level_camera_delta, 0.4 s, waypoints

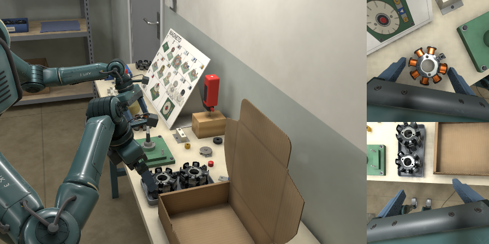R -91 572 753, 31 93 21, 55 0 -83, 110. L -145 691 1245, 39 91 -15, -36 -1 -93, 98. Base. Camera 720, 1 49 87, 100 -3 0

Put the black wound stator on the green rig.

R500500500500499500500 L501506499500500500500
